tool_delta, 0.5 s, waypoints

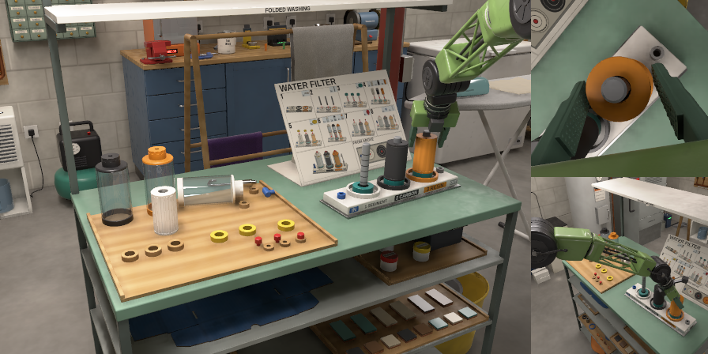R 435 464 1384, 3 86 50, 100 0 -6, 67. Base. Camera 592, 0 38 93, 100 0 0

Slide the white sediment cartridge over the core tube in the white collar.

R515500474501500500501 B499500500
